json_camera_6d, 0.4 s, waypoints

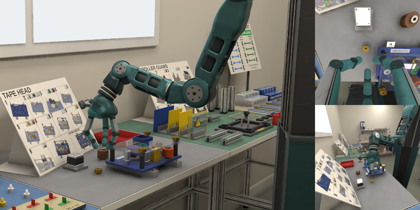R -178 127 1710, -2 98 18, 90 -6 42, 31, tips 0 -24 152, 20 12 152, -20 12 152. Base. Camera 1401, 3 -98 -19
{"arm": {"position": [-0.178, 0.127, 1.710], "rotation": [-0.429, -0.171, 0.887, 0.903, -0.065, 0.424], "gripper": 0.031, "thumb": [0.000, -0.024, 0.152], "index": [0.020, 0.012, 0.152], "middle": [-0.020, 0.012, 0.152]}, "base": [0.000, 0.000, 0.000]}

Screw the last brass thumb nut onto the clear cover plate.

{"arm": {"position": [-0.195, 0.183, 1.724], "rotation": [-0.441, -0.175, 0.880, 0.897, -0.059, 0.437], "gripper": 0.031, "thumb": [0.000, -0.024, 0.152], "index": [0.020, 0.012, 0.152], "middle": [-0.020, 0.012, 0.152]}, "base": [0.000, 0.000, 0.000]}
